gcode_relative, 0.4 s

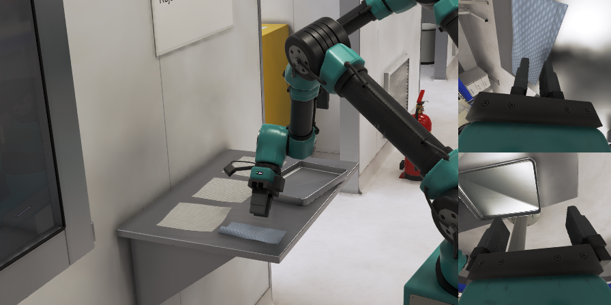R 652 -313 200, 0 0 -100, 0 -100 0, 94. L 592 94 43, -10 57 -81, 14 -80 -58, 21. Camera -325 1479 773, 55 -77 -32, -82 -57 -5

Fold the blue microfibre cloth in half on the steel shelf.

T1 G91 G1 X0.1 Y0.0 Z0.0
T2 G91 G1 X-1.7 Y12.8 Z29.3 A-19.8 B-3.6 C9.6 S60.3
